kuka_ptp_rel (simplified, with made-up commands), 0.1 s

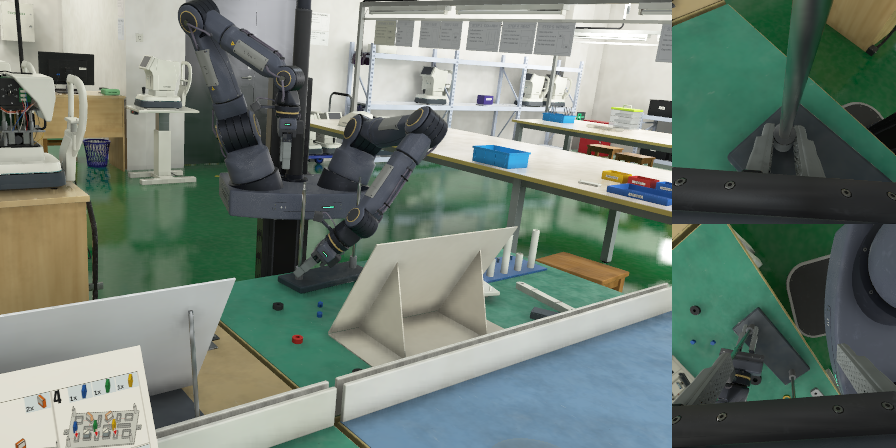R joints 14 6 55 129 -23 63 -27, 259 -101 1082, 0 0 -100, -99 16 0, 110. L joints 5 76 16 96 12 28 57, 369 -66 797, -31 -64 -70, -90 44 0, 19. Torso joints 584. Base. Camera 1974 -493 1389, -92 30 -26, 29 95 7

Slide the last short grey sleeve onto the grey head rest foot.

L: GRIP(34.4)
